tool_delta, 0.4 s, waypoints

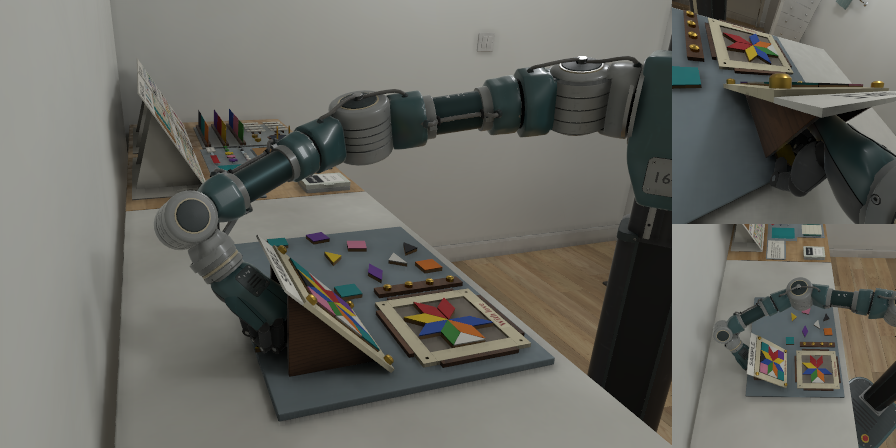R -75 456 679, 8 98 16, 91 -1 -42, 13, tips 17 26 106, 18 65 107, 6 43 74, -10 40 66, -22 39 59. Base. Camera 1287, 1 37 93, 100 -2 0

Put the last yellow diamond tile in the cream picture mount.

R496500489500500500487t500504499i500496499m500500494r500500496l501501496 B500500500
